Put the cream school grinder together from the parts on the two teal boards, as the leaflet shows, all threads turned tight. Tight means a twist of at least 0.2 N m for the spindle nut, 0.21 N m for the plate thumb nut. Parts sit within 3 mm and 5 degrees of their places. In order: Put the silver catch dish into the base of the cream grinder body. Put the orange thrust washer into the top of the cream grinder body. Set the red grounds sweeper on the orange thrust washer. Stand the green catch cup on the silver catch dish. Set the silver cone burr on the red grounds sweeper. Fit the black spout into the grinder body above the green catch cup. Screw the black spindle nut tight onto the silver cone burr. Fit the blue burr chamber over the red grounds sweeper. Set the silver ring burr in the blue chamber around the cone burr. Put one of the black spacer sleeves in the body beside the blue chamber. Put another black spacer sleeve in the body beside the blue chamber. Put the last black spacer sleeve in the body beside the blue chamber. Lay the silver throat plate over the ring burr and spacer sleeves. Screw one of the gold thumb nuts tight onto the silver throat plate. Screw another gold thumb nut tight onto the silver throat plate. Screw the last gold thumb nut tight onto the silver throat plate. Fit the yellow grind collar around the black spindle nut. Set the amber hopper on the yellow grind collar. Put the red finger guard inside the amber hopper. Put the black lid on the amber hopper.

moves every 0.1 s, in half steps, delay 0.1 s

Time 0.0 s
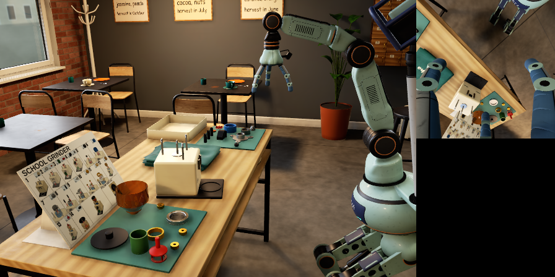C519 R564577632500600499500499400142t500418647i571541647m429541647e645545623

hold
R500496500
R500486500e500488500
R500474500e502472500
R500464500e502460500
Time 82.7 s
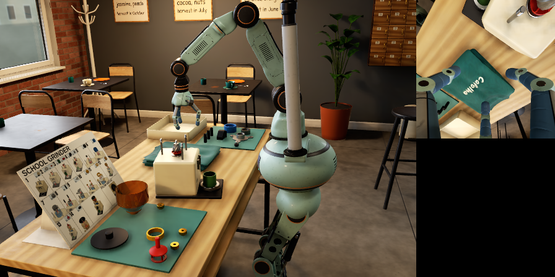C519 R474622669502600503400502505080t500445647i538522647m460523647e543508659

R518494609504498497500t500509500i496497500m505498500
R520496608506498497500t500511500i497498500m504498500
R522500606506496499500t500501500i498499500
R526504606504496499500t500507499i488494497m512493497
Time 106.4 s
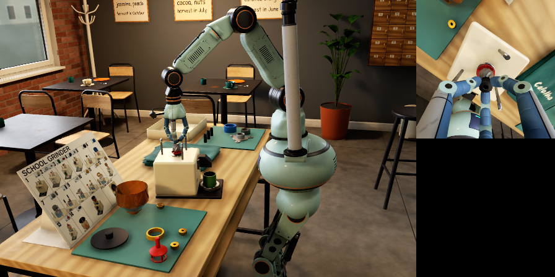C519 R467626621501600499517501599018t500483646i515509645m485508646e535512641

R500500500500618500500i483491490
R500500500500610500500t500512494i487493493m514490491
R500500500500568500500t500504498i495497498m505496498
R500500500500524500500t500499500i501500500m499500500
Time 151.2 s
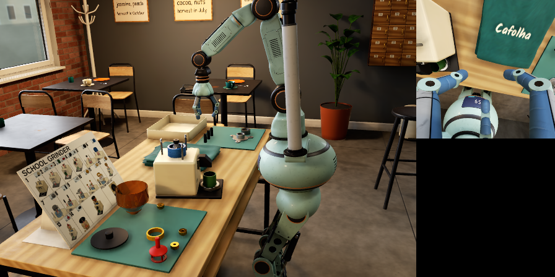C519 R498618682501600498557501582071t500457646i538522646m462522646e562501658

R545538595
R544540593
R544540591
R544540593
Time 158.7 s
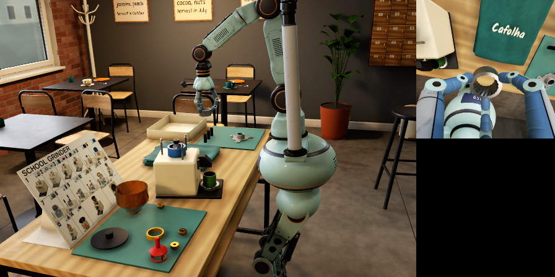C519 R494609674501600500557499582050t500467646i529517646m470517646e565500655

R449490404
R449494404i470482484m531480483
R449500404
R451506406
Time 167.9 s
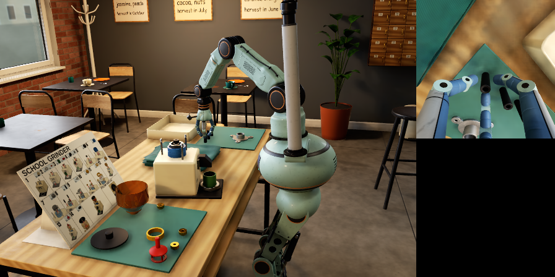C519 R494670762501600499509501600032t500476646i521512647m479512647e531545712

Rt500504500i496497500
Rt500504500i495498500m505497500
Rt500504500i495498500m505497500
Rt500504500i495498500m505497500
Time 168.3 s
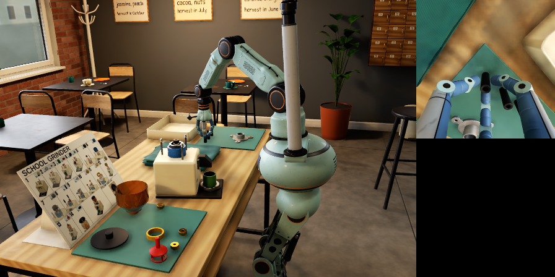C519 R494670762501600499509500600021t500481646i516509647m484509647e531545712

Rt500504500i495497500m505497500
Rt500504500i499499499m501499499
Rt500505498i493495496m508495496
Rt500510494i485491490m516491490
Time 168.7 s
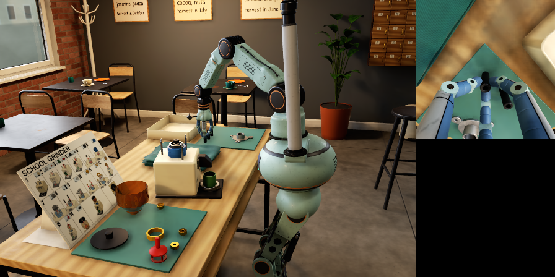C519 R494670762501600499509500600014t500485647i513508647m488507647e531545712

Rt500515491i479488486m521488485
Rm520489487
hold
Ri481489488
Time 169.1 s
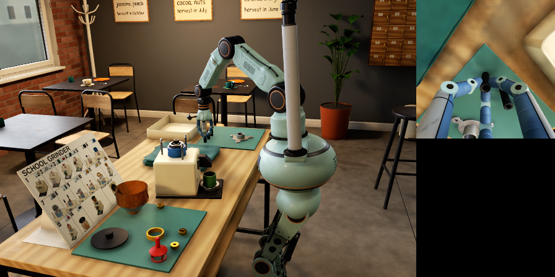C519 R494670762501600499509500600011t500485646i512507646m489506646e531545712

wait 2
R500484500
R500468500
R500450498
R499438492
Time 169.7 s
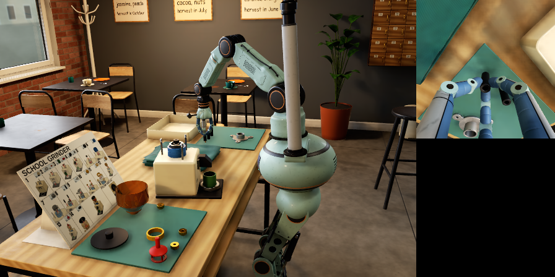C519 R494665762501600500509500600011t500485646i512507646m489506646e532541710

R493420479500498500500
R487410461498496500500
R482414442498494500500
R478424426500492500500
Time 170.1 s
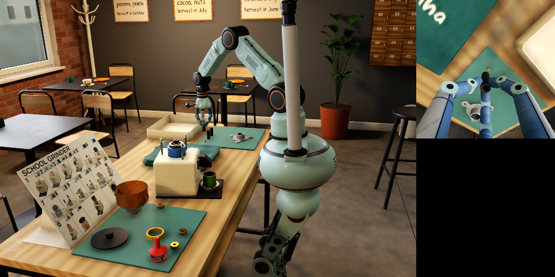C519 R492647756500600499507501600011t500485646i512507646m489506646e536529701

R475436415500490498500
R472448411498488498500
R472458407498488500500
R471464403500488500500
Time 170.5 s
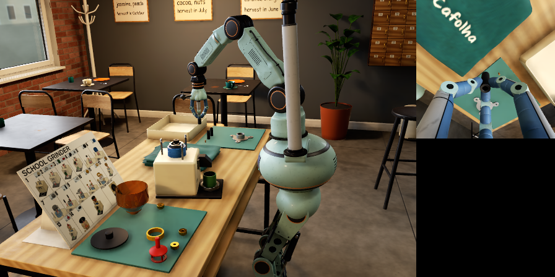C519 R486634737501600500498501600011t500485646i512507646m489506646e538519687

R469468399500486500500
R469472399498488500500
R469474399498488500500
R469476399498488500500
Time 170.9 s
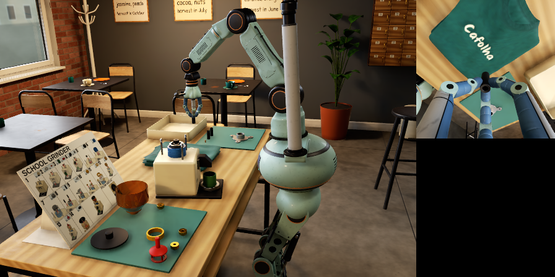C519 R480627715501600500489500599011t500485646i512507646m489506646e539513675

R468478397498488498500
R469480399498488500500
R468482397498488500500
R470482397498486500500
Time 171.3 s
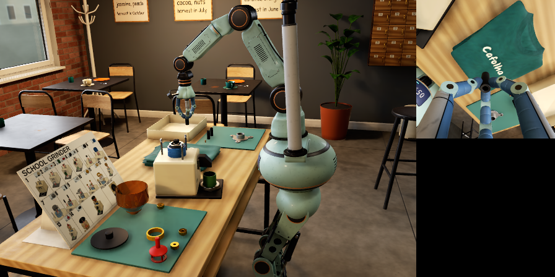C519 R473623695501600500481500598011t500485646i512507646m489506646e540511668

R470482397498486500500
R469482399498488500500
R469482399498488500500
R468482397498488500500
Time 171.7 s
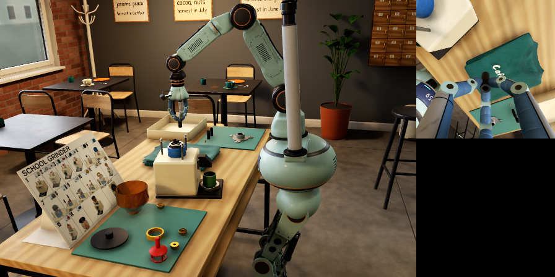C519 R466618669501600500470501595011t500485646i512507646m489506646e539510658

R468480395500488500500
R468482397500488500500
R468482397498490500500i482488488m518490488
R469482399498492500500
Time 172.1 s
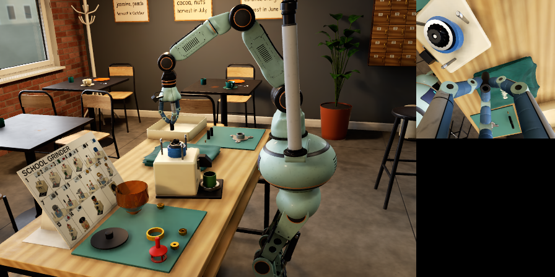C519 R460614649501600500462500593011t500485646i512507646m489506646e536511652

R471482403498494500500
R475484415
R480490436
R486492457
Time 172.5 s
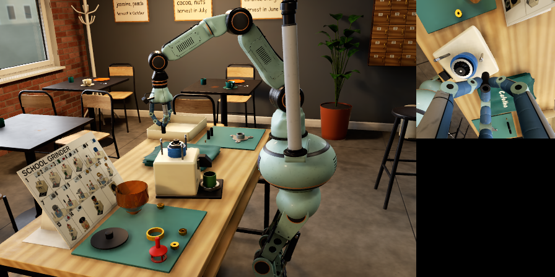C519 R453611628502600500458501591011t500485646i512507646m489506646e532514644

R493496479
hold
hold
hold
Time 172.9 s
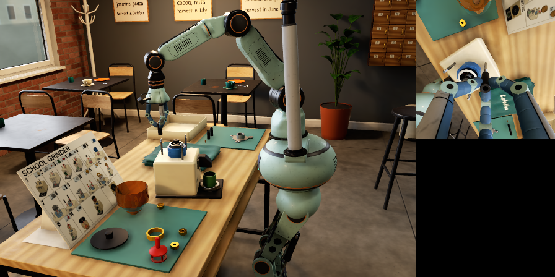C519 R452610622501600500458501591011t500485646i512507646m489506646e530515642

R502510502498498500500
R503522504496498503500
R503526504
R500522502
